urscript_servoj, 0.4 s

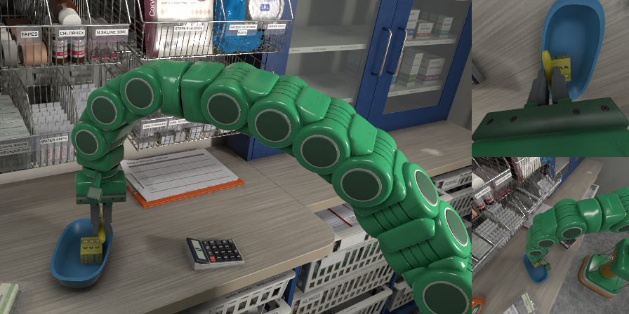R joints -27 16 -7 12 10 28 53, 634 437 96, -1 0 -100, 29 96 0, 12. Camera -188 737 715, 71 -54 -45, -56 -82 12
servoj([-0.4712, 0.2750, -0.1217, 0.2126, 0.1684, 0.4858, 0.9266])
rq_move(223)

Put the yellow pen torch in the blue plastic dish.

servoj([-0.4975, 0.3102, -0.1413, 0.1572, 0.1735, 0.5212, 1.0894])
rq_move(235)
